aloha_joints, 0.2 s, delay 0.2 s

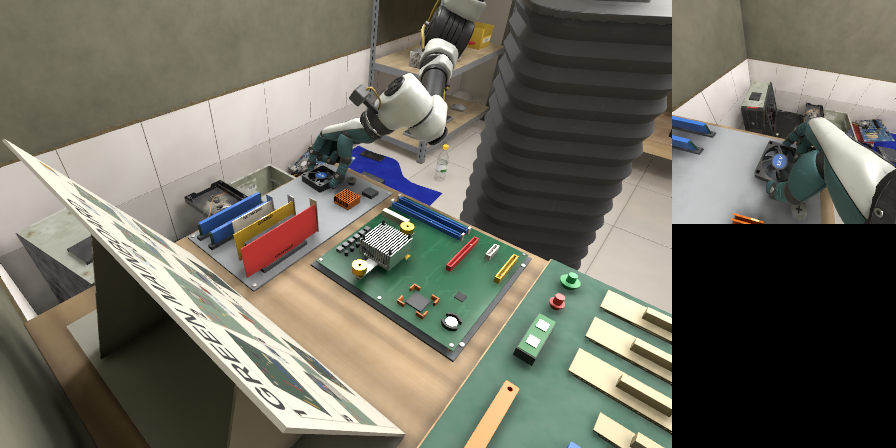R joints -7 22 85 -24 -83 143, 328 -522 6, 40 -30 -87, -60 -80 0, 36, tips 16 11 124, 16 80 125, 7 44 70, -10 40 62, -21 39 57. Torso joints 440. Base. Camera 1012 -353 441, -76 -16 -62, -21 98 1
[-0.121, 0.388, 1.486, -0.423, -1.446, 2.498, 0.37, 0.016, 0.011, 0.124, 0.016, 0.080, 0.125, 0.007, 0.044, 0.070, -0.010, 0.040, 0.062, -0.021, 0.039, 0.057, 0.440, 0.000, 0.000, 0.000]

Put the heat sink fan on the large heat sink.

[-0.120, 0.392, 1.508, -0.419, -1.466, 2.488, 0.22, 0.017, 0.030, 0.122, 0.017, 0.062, 0.122, 0.007, 0.044, 0.066, -0.010, 0.041, 0.057, -0.021, 0.040, 0.053, 0.440, 0.000, 0.000, 0.000]
